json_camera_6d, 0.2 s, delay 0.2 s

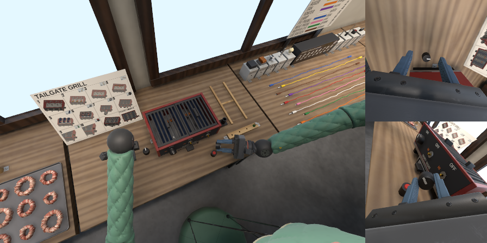R 184 122 874, -98 -4 20, -3 -94 -33, 35. L -233 141 786, -10 36 93, -28 -91 32, 60. Base. Camera 905, 4 -47 -88
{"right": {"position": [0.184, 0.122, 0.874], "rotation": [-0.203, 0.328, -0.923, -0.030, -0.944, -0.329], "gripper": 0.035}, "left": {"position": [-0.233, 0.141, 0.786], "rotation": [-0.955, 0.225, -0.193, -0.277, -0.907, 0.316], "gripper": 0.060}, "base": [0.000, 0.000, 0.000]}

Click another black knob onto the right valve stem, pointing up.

{"right": {"position": [0.181, 0.120, 0.873], "rotation": [-0.207, 0.201, -0.958, 0.130, -0.964, -0.231], "gripper": 0.000}, "left": {"position": [-0.249, 0.131, 0.791], "rotation": [-0.930, 0.302, -0.207, -0.362, -0.850, 0.383], "gripper": 0.060}, "base": [0.000, 0.000, 0.000]}
